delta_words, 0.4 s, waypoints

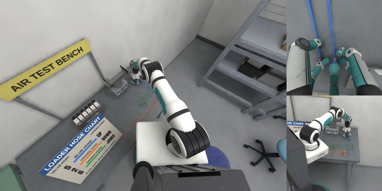R -71 941 692, 0 100 0, -100 0 -3, 54, tips 0 -60 146, 21 -7 147, 14 20 147, 12 -17 93, -22 -7 147. Base. Camera 1797, 0 88 48, 100 0 0

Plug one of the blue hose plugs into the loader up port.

R right 0 close 5t500500500i500500500m496494500r500500501l506502500 B500500500
